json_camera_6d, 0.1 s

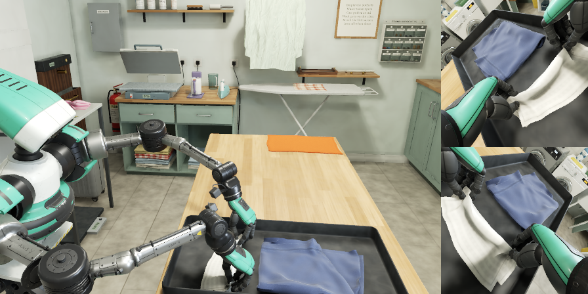R 31 362 996, -24 88 41, 96 14 26, 0, tips 15 44 122, 22 54 127, 4 52 125, -13 47 122, -28 49 109. L 51 295 1171, -25 90 35, -89 -36 29, 0, tips 16 -48 121, 25 -58 126, 4 -56 125, -13 -50 122, -27 -52 109. Base. Camera 879, 0 -93 -37
{"right": {"position": [0.031, 0.362, 0.996], "rotation": [-0.165, -0.454, 0.876, 0.956, 0.145, 0.255], "gripper": 0.000, "thumb": [0.015, 0.044, 0.122], "index": [0.022, 0.054, 0.127], "middle": [0.004, 0.052, 0.125], "ring": [-0.013, 0.047, 0.122], "little": [-0.028, 0.049, 0.109]}, "left": {"position": [0.051, 0.295, 1.171], "rotation": [-0.387, 0.237, -0.891, -0.887, -0.360, 0.289], "gripper": 0.000, "thumb": [0.016, -0.048, 0.121], "index": [0.025, -0.058, 0.126], "middle": [0.004, -0.056, 0.125], "ring": [-0.013, -0.050, 0.122], "little": [-0.027, -0.052, 0.109]}, "base": [0.000, 0.000, 0.000]}

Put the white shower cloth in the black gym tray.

{"right": {"position": [0.033, 0.363, 0.995], "rotation": [-0.161, -0.467, 0.869, 0.947, 0.174, 0.269], "gripper": 0.000, "thumb": [0.019, 0.069, 0.109], "index": [0.019, 0.033, 0.117], "middle": [0.004, 0.044, 0.121], "ring": [-0.013, 0.047, 0.121], "little": [-0.028, 0.049, 0.109]}, "left": {"position": [0.054, 0.296, 1.172], "rotation": [-0.383, 0.233, -0.894, -0.878, -0.391, 0.275], "gripper": 0.000, "thumb": [0.019, -0.070, 0.109], "index": [0.020, -0.039, 0.118], "middle": [0.005, -0.049, 0.122], "ring": [-0.013, -0.050, 0.122], "little": [-0.027, -0.052, 0.109]}, "base": [0.000, 0.000, 0.000]}
